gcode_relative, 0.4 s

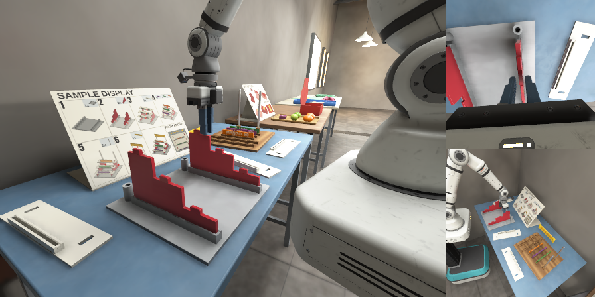R 498 90 961, 0 0 -100, 27 -96 0, 17. Base. Camera 42 450 1100, 69 -65 -32, -68 -73 1

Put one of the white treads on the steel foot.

G91 G1 X0.2 Y0.2 Z25.3
